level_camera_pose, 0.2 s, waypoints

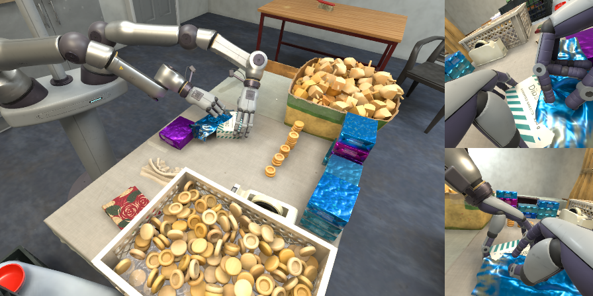R 15 597 810, 56 81 20, 64 -26 -72, 0, tips 19 38 136, 24 67 138, 6 37 98, -11 31 88. L 90 629 780, -17 99 -4, 6 5 100, 106, tips 17 18 131, 29 -124 132, 6 -121 134, -18 -118 133. Camera 657, 3 70 71, 100 -4 0
R504649453556581520564474428000t500500500i500500500m500500500r500500500 L522657445483599496506505600106t500500500i500500500m500500500r500500500

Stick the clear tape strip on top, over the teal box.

R504647453555581520564474428002t497495500i500500501m500499500 L522657445483599497506504600106t499495502i505510504m495505501
